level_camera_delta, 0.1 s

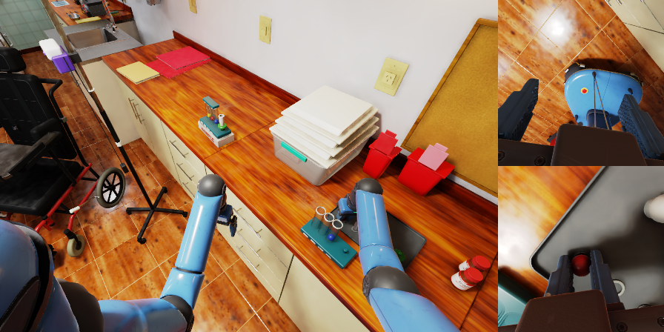R 364 805 492, -1 99 17, 100 0 2, 23. L -103 747 416, 0 100 0, 96 0 -28, 94. Base. Camera 829, 0 73 69, 100 0 0

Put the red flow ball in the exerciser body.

R499478500500499500496 L500500500 B500500500
